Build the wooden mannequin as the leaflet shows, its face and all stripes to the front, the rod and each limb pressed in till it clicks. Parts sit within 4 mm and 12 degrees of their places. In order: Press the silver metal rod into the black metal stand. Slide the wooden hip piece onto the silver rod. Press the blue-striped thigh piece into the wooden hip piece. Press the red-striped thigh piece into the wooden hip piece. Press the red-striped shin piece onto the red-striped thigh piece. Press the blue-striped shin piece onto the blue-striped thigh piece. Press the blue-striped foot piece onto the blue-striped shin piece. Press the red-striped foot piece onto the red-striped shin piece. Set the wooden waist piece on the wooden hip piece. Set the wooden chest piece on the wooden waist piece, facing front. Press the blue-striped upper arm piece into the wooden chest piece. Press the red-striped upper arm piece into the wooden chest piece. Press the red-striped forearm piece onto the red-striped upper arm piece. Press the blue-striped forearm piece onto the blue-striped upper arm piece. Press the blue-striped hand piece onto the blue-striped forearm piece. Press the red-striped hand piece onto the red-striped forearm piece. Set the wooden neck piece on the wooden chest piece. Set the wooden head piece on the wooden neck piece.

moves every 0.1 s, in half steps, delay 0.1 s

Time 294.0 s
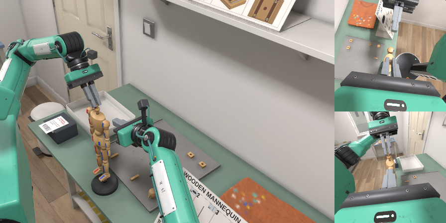C536 R464652443436528572574500567000e519662316 L447651461542579456427501432007e358646537

L499506498
L499504498
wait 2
L498498496
hold
L498500496
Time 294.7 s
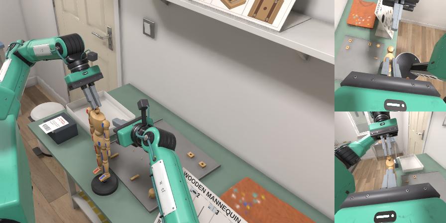C536 R464652443436528572574500567000e519662316 L447653461542579456426501432007e357647537

L498504496
L498510496
hold
L499502498500500500516
hold
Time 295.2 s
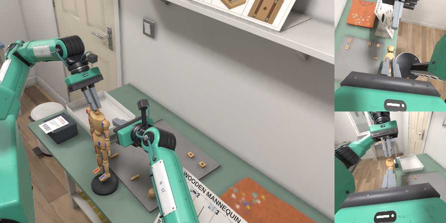C536 R464652443436528572574500567000e519662316 L447655461542579456426501432015e357648537

hold
hold
hold
hold
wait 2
L491482504
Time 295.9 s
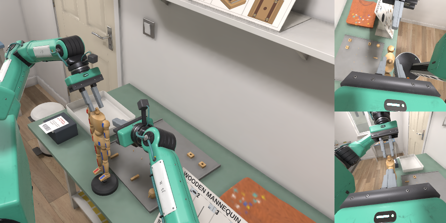C536 R464652443436528572574500567000e519662316 L447655461542579456426501432023e357648537

L486468513
L491464519502502499500
L504470522504506500500
L530482526507508501500
L552494526510512502500
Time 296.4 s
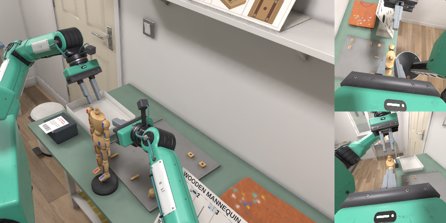C536 R464652443436528572574500567000e519662316 L447648466540580456424502434023e358646537

L575512522512514503500
L586526519512516503524e580484500
L590542513512518503500e581486497
L587552506512520503500
L581564497512520503500
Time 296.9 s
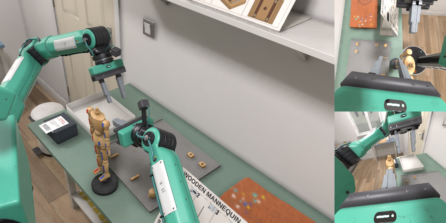C536 R464653443436528572575500567000e519662316 L465653472533585459417505445047e374643537

L575572489513518500500
L567578482512518501500
L560582476512520501500
L551586472511520504500
L542590467511520504500e567516482
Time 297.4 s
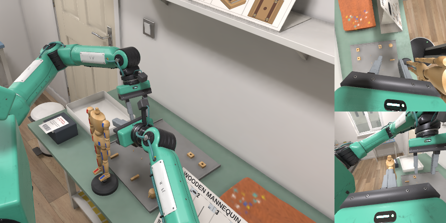C536 R464652443436528572574500567000e519662316 L486674469522590463407508464047e397647534

L536592463510520502500
L529590462510520502500
L522594458508520503500
L520594458509520505500
L513596456509520505500
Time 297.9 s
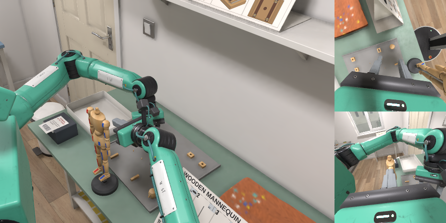C536 R464652443436528572574500567000e519662316 L494697460513594467402507480047e410652530

L510594456508520503500e554534474
L504596456506522504500e550532474
L500594458506522504500
L499588465506518504500
L499574474504516505500
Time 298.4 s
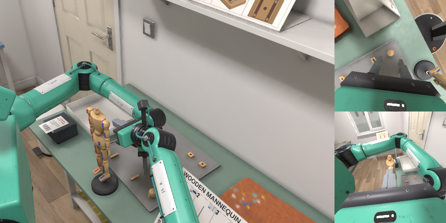C536 R464653443436528572574500567000e519663316 L497723449503596472400503500047e423661523

L497560484504512503500
L496542491501506502500
L498520496500502500500
hold
hold
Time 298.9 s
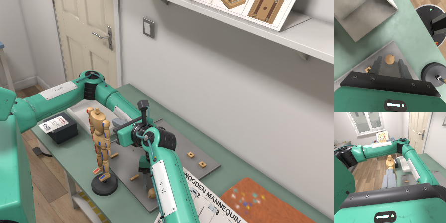C536 R464652443436528572574500567000e519662316 L497737446498597474400500508047e428668519

L497498499
hold
hold
L498498501
hold
L498498501
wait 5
L497512499
L497526499
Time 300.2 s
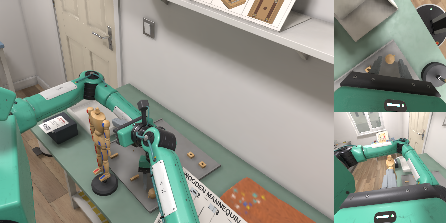C536 R464652443436528572574500567000e519662316 L497738446498597474400501509047e428669520

L497536499
L499534498
L499528498
L497520499
L498510501
